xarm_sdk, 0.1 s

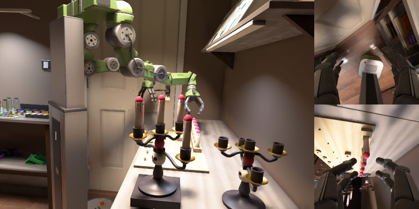R 545 -306 956, -35 -51 -78, 82 -57 0, 45, tips 19 -31 147, 18 30 147, -18 30 147, -18 -30 147. L 547 181 965, 0 0 -100, 17 -99 0, 126, tips 18 74 147, 18 -74 147, -18 -74 147, -18 74 147. Base. Camera -474 -1161 1217, 63 75 -17, 77 -64 4
right.set_servo_cartesian([544.8, -306.4, 955.6, 179.8, 38.6, 55.3])
right.set_gripper_position(301)
right.move_thumb(18.7, -30.5, 146.7)
right.move_index(18.4, 30.2, 147.0)
right.move_middle(-18.4, 30.5, 146.7)
right.move_ring(-18.4, -30.5, 146.8)
left.set_servo_cartesian([546.5, 181.3, 965.4, -179.9, 0.0, 9.9])
left.set_gripper_position(850)
left.move_thumb(18.4, 74.0, 146.6)
left.move_index(18.4, -74.1, 146.5)
left.move_middle(-18.4, -74.1, 146.5)
left.move_ring(-18.4, 74.1, 146.5)
base.move(0.0, 0.0, 0.0)

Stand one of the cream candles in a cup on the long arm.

right.set_servo_cartesian([545.4, -301.8, 943.4, 179.8, 39.9, 60.3])
right.set_gripper_position(300)
right.move_thumb(18.7, -30.4, 146.7)
right.move_index(18.4, 30.3, 147.0)
right.move_middle(-18.4, 29.9, 146.7)
right.move_ring(-18.4, -30.7, 146.8)
left.set_servo_cartesian([546.3, 181.1, 965.6, -179.9, 0.0, 9.9])
base.move(0.1, 0.0, 0.0)
